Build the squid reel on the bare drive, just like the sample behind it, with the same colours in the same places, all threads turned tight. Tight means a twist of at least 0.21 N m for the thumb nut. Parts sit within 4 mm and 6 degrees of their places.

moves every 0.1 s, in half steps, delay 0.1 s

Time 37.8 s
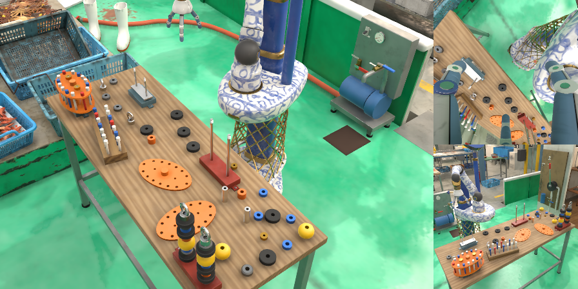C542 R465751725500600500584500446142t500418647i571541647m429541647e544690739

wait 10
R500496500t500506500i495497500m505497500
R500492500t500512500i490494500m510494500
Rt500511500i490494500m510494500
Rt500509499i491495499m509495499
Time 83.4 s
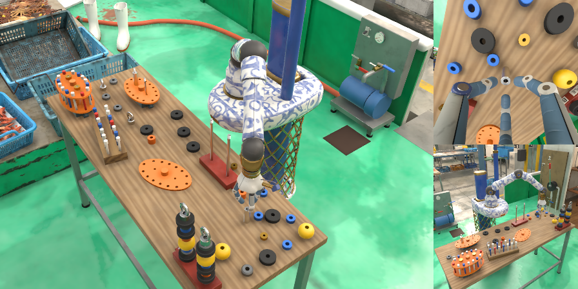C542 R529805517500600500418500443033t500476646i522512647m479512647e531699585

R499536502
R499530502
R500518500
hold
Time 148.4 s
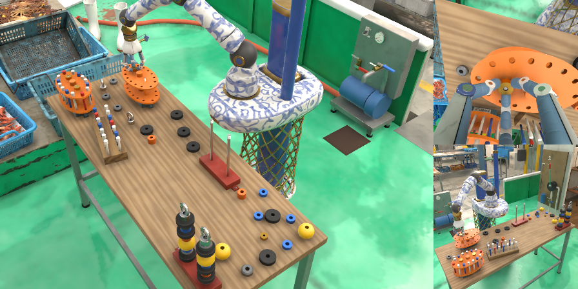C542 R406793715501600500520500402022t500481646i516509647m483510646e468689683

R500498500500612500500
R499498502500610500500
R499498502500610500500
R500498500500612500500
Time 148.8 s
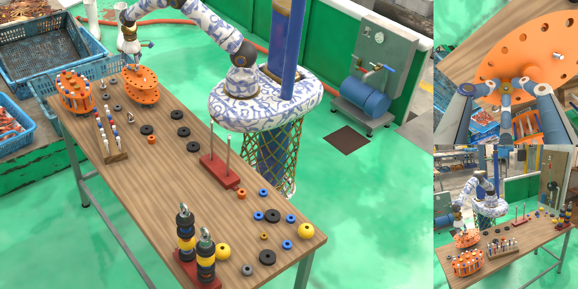C542 R406793715500600500444500417022t500481647i517509647m484510646e465690677

R500498500500612500500
R499498502500612500500
R499498502500610500500
R499498502500610500500e483514469
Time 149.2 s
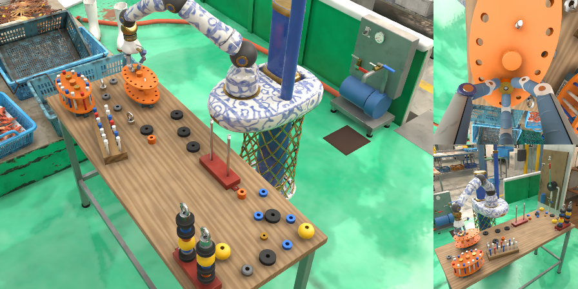C542 R406793715500600500401500484022t500481647i517509647m484510646e463691672

R499498502500612500500i486495494m509493495
R499498502500612500500
R499498502500612500500
R499498502500610500500
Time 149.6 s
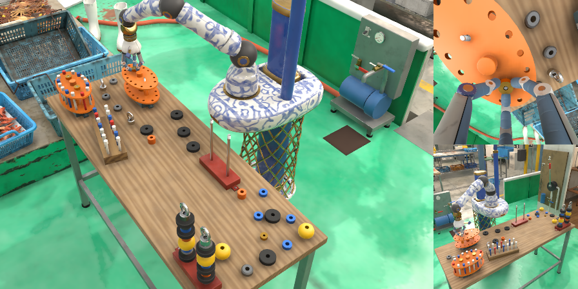C542 R406793715500600500420501560022t500481647i517509647m484510646e459694666

R499498502502612501500
R499498502502612501500
R499498502500612500500
R499498502499612502500t500510495i486498494m507490495e487522475
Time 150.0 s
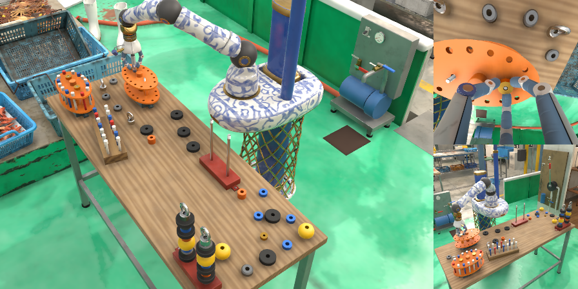C542 R406793714501600500487500599022t500481647i517506647m485512646e457698661

R501498503500606500500i486502495m507486495
R502498501502582501500
R503500499500556500500i487502496m506485495
R502498501500500500500
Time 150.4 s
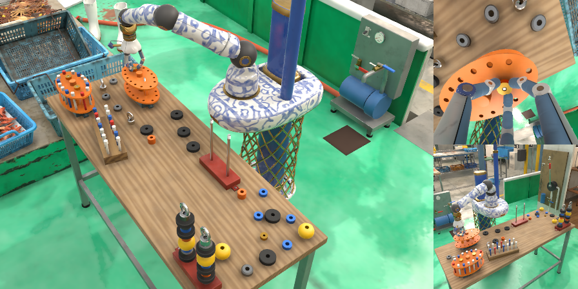C542 R406793715500600500551500586021t500480647i515507646m485514647e454702657

R500500500i490499496m505484494
hold
Ri494497497
hold
Ri495497497m508488494
Rt500505498i497498499m504494498
Rt500499500i499500500m499500500
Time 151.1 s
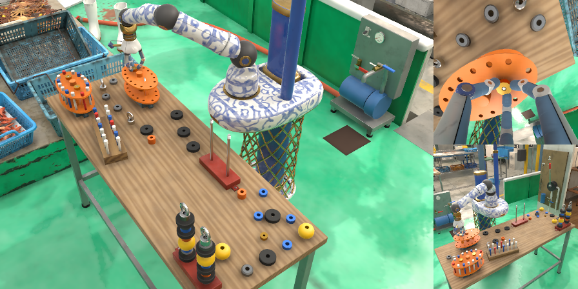C542 R406793715500600500547500588021t500480647i512510646m484512646e455702657

Ri500501500
Rt500498500i501501500m498500500
Rt500498500i501501500m498500500
Rt500497500i502502500m497501500
Ri503502499m497501500
Ri502501499m498501500
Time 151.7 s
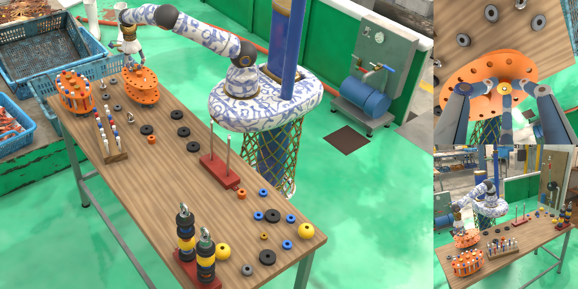C542 R406793715500600500547500588028t500476647i515512646m482514647e455702657

Ri504501500m499499500
Ri504500501
R500498500500484500500i504500501m499498500
R501496498500462500500t500501500
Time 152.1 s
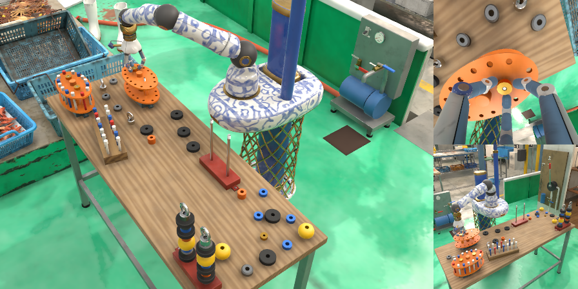C542 R406793715500600500547500588032t500475647i518513646m479514647e455702657

R501496498500446500500
R501500498500440500500
R502500501500454500500
R503500499
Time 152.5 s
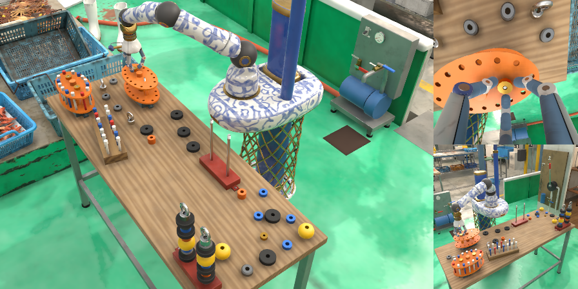C542 R406792715500600500514500599032t500476647i521513647m479512647e456699659

R501500498
R499500497500500500500
hold
R500500500
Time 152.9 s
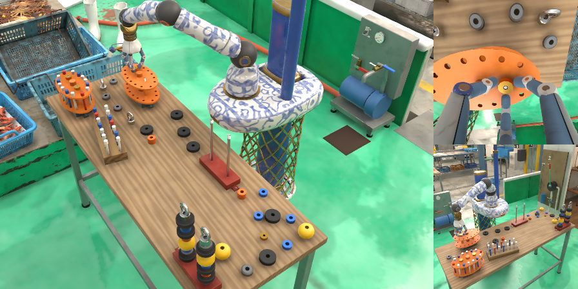C542 R406792714500600500505500600032t500476647i521513647m479512647e456698659

hold
R500504500
R500510500500498500500t500501500i500499500m501499500
R500510500t500506500i496497500m505497500
hold
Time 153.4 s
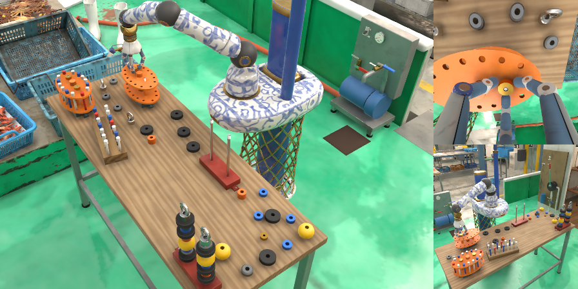C542 R406794714500600500504500600032t500476647i521512647m479512647e456699659

Rt500506500i496497500m505497500
Rt500501499i496497500m501499499
R500500500t500508496i492495496m509495495
Rt500519490i479488487m523487486
Rt500527485i470483477m532482477
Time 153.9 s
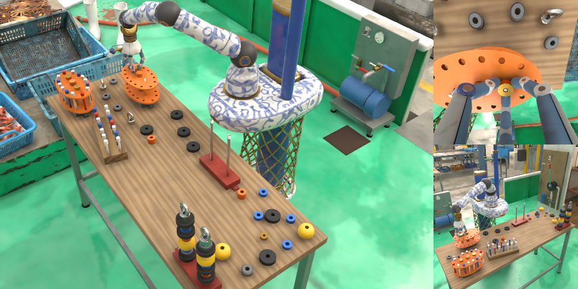C542 R406794714500600500504500600023t500481647i516509647m483510647e456699659

Rt500522489i476486484m526485483
Rt500521489
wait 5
R499496502
hold
hold
R502496501500510500500t500525486i472483479m531483478
R502496501500518500500t500527484i469481476m533481475
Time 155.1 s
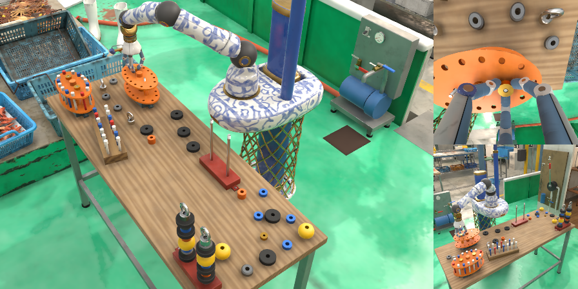C542 R406794714500600500505500600021t500482646i515509646m483510646e456699659

R502496501500524500500i470482476m532481476
R503496499500524500500t500521489i475487484m524484484
R503496499502524501500
R503496499502522501500t500522488i472488482m524482483e497506488
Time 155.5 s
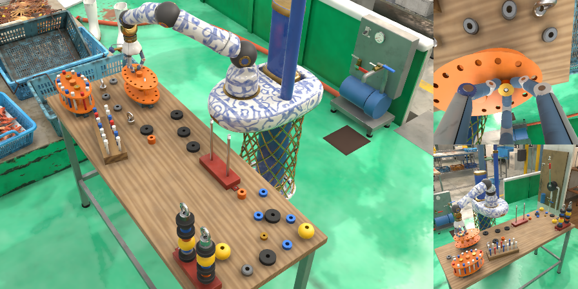C542 R406794714501600500521500598021t500482646i518507646m486511646e456700659

R502496501500514500500t500525486i468486478m526479479
R502498501500506500500t500527484i464485474m528477476
Rt500528482i463485472m529476474
Ri463486472m528475475
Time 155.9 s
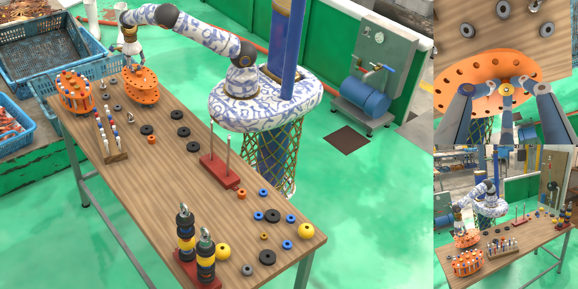C542 R407794714500600500529500596020t500482646i518506646m487512646e455701657

R502496501500502500500i462486472
R502496501500512500500
R500496500500524500500
R500496500500530500500t500528483i462487472m527474475
R500496500500530500500
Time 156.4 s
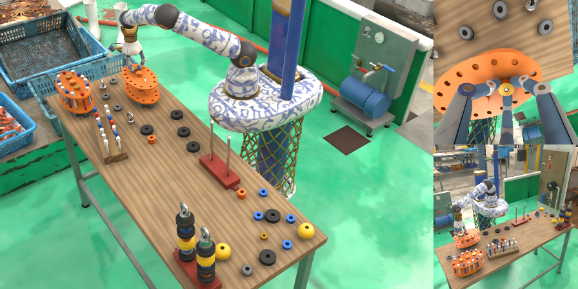C542 R407794714500600500537500593020t500482646i518506646m487512646e455701657

R500496500500530500500
R500496500500528500500t501528483i461488472m527473475
R502496501500518500500
R502496501500508500500
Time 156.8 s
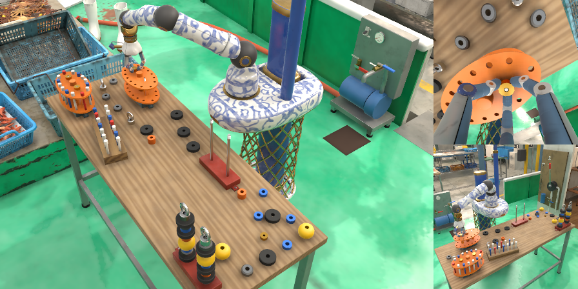C542 R406794714500600500555500584020t500483646i518507646m487512646e454702656

Rt501528483i461489472m526472475
hold
R500496500500504500500
R501496498500512500500
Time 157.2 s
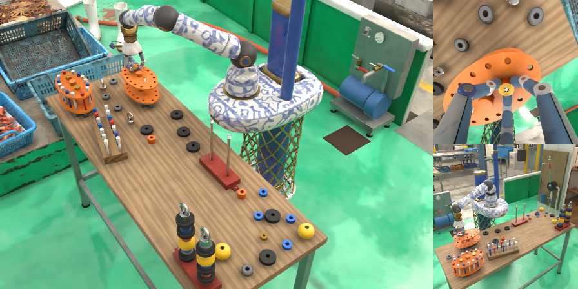C542 R406794714500600500557500582020t500482646i518507646m487511646e454702656

R501496498500520500500t501528483i460489471m526471474
R503496499500518500500
hold
Rt501528483i460490471m525470474
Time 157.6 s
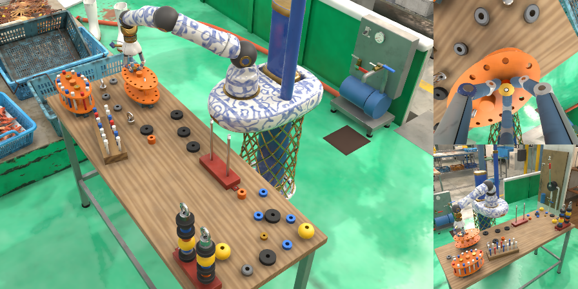C542 R406794714500600500564500576020t500483646i518507646m486511646e454703655

hold
Rt501522488i468489478m523478480
R501496498500498500500t500508497i488497495m508492496
R500496500500494500500t500499500i500500501m500501500
R500494500500490500500t500499500i500501500m499501500
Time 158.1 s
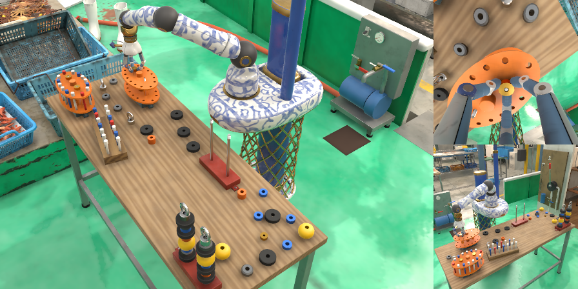C542 R406794714500600500564500577021t500482646i519507646m486511646e454703655

R500494500500488500500t500498499i501501499m499501499
Rt500498499i501501499m499500499
Rt500495499i503503499m495502499
Rt500495500i503504500m494501500
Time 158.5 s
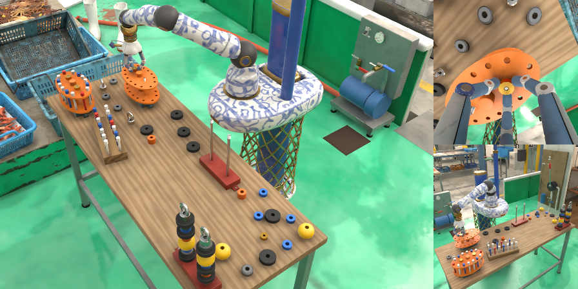C542 R406793714500600500559500581026t500479646i521509646m484513646e455702655

Rt500496501i502503500
hold
hold
Ri499501500m499499501
R501502498
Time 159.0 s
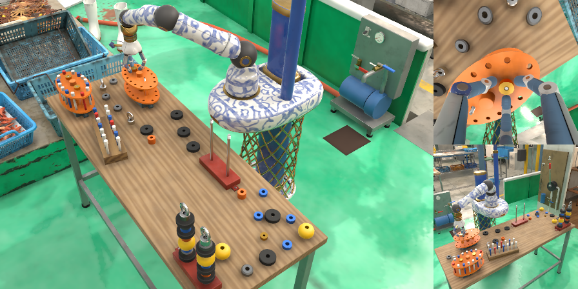C542 R406793714500600500559500581036t500474647i523512646m478514646e455702655

hold
hold
hold
R500480500
R502460496500498500500t500499500i502501500m499501500
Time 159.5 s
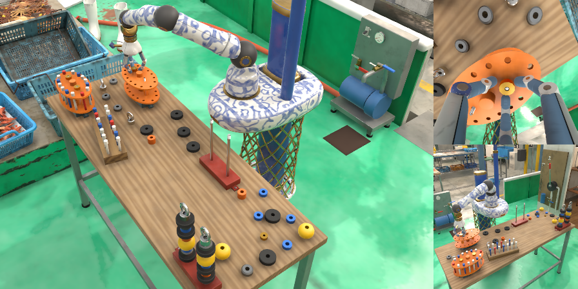C542 R406794714500600500559500581036t500474647i522513646m478513647e455702655

R512442477500490500500
R523438456500480500500e532452459
R535452432500470500500t500499500
R544474417501464498500
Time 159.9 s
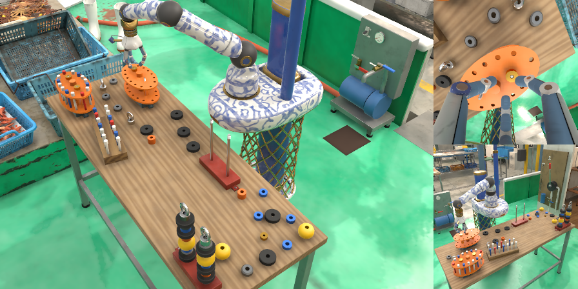C542 R409784709500600500553500585038t500473647i524514646m477514647e459695651

R547486409501462498500
R547488409501462498500
R547488409499460497500
R545488409499460497500
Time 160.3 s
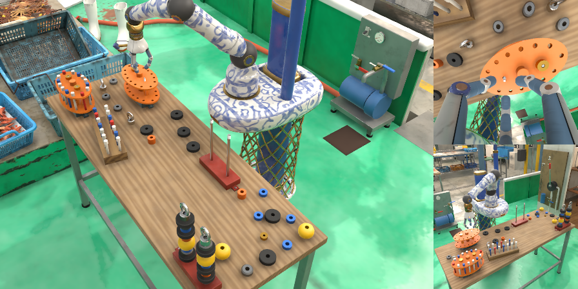C542 R417780694499600501532500595039t500472647i524514646m477514647e471683639

R545488409500462500500
R546488407500462500500
R547488409499462497500
R547488409499460497500
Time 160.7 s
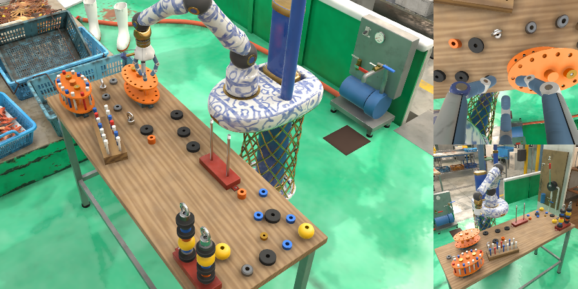C542 R428777672499600501501499600039t500472647i524514646m477514647e486673633

R547488409499462497500
R547488409500462500500e567474496
R546488409500462500500
R546488407499460497500
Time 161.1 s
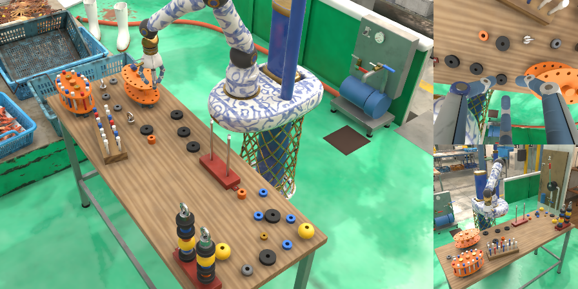C542 R438775654499600501473499596039t500472647i524514646m477514647e502666632

R548488407499460497500
R547488409498462499500
R549486410498462499500
R551486411499462497500
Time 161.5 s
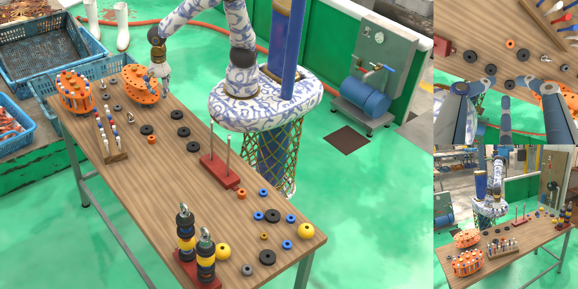C542 R447773634499600501446499584039t500472647i524514646m477514647e513662635

R551488411501462498500
R551488411500462500500
R553486412498462499500
R555484412498460499500
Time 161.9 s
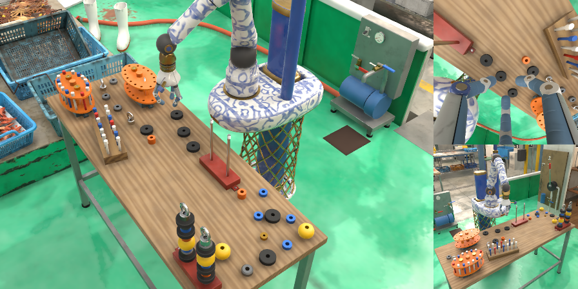C542 R458770616499600501425499566039t500472647i524514646m477514647e520660639

R557486413499460497500
R558488414499462497500
R557488413498462499500
R558490416498460499500
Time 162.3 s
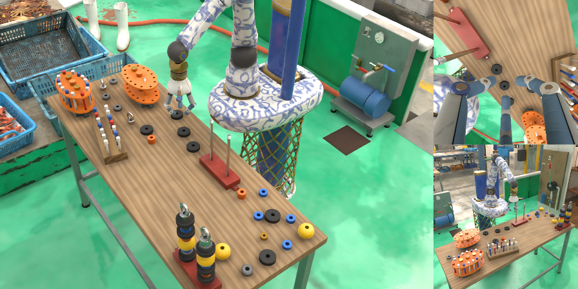C542 R469767598499600501410499543039t500472647i524514646m477514647e523660639

R558492416499460497500
R558494416499462497500
R559496417500462500500e522512459
R561498417500462500500e524514458
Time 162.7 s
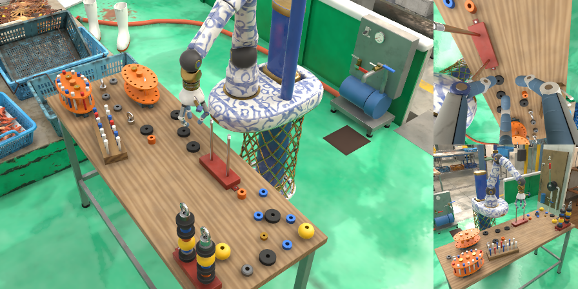C542 R481765580500600501401500516039t500472647i524514646m477514647e526661633

R561502417498462499500e521518455
R559506418499460497500
R560514419498460499500
R560522419498462499500
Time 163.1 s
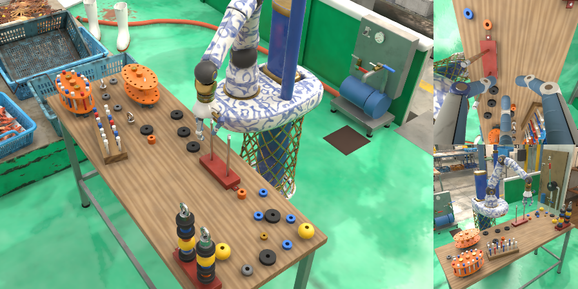C542 R494765563499600501401500487039t500472647i524514646m477514647e531665623

R560532419498462499500
R560540419498462499500
R562550422498462499500
R561554424498462499500
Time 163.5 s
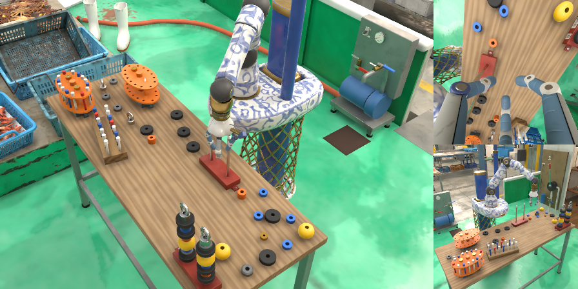C542 R506771546499600501408500460039t500472647i524514646m477514647e534671611

R557560427498464499500
R557564428498464499500
R558566429498464499500e519564441
R558566431498466499500e521570441
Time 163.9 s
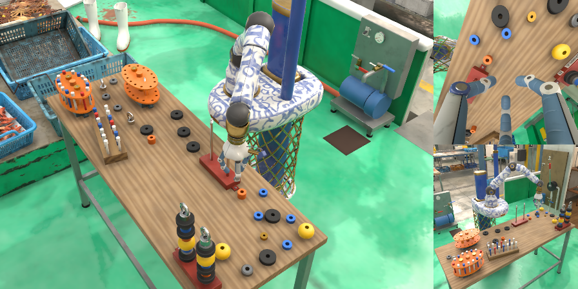C542 R519783530499600501422500437039t500472647i524514646m477514647e537682598

R556566430498466499500
R554566430498466499500
R554566430498466499500
R556566430498466499500
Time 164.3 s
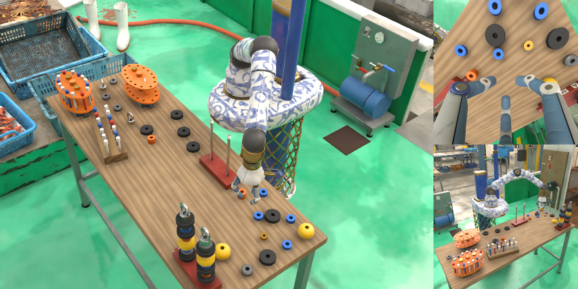C542 R531797515499600501440501420039t500472647i524514646m477514647e541698586

R554566434498466499500
R547564440498470499500
R533556458496478498500
R515544476496488498500
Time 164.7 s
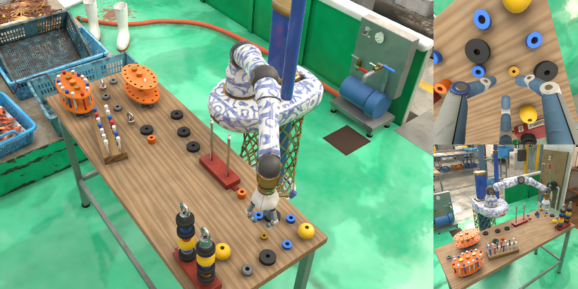C542 R542811502499600502461501408039t500472647i524514646m477514647e542721577

R505524489
R500510496
hold
hold
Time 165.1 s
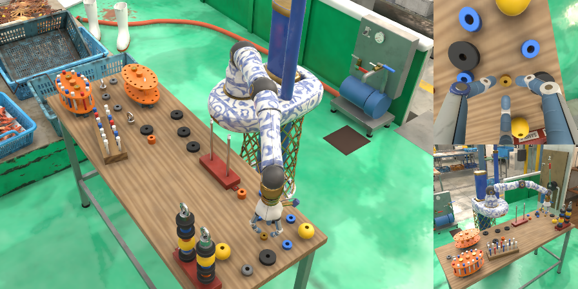C542 R544817498500600501466501406039t500472647i524514646m477514647e542729575

hold
hold
R496510500
R491520501t500502500i498499500m501499500
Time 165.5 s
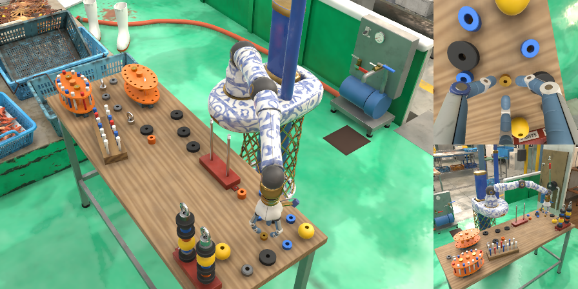C542 R544817498500600500465500406039t500472647i524514646m477514647e542729575

R491530501t500504499i496498499m505497498
R496532500t500502500i499499500m501499500
R498530499i499499500
R498524499
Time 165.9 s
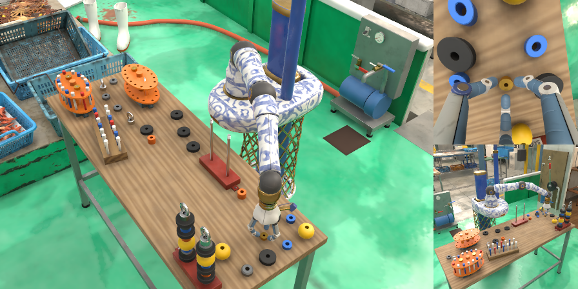C542 R543823498500600500465500406034t500475646i522513646m479512646e541733574

R500516500
R500506500
hold
Rt500503500i498499501m503498500
Rt500505500i496498501m505497500
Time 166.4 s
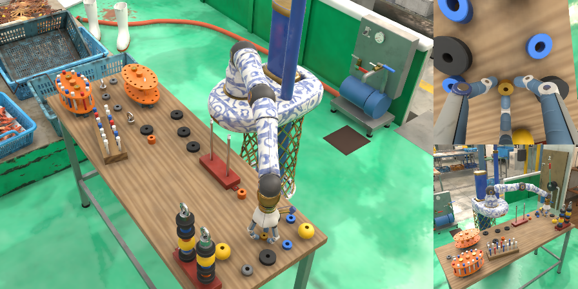C542 R543826498500600500465500406034t500475647i522512646m478513647e541735574

Rt500505500i496498500
Rt500505500i495497500m505497500
Rt500505500i495497500m505497500
Rt500502499i497498499m503498499
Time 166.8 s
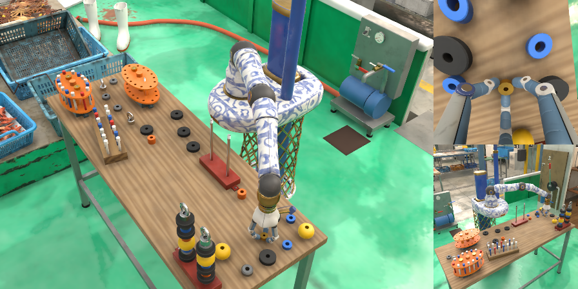C542 R543826498500600500465500406026t500479647i519511647m482510647e541735574

Rt500506497i492496496m508495496
Rt500510495i487493492m513493492
Rt500512495i486492492m515492492
Rt500511495
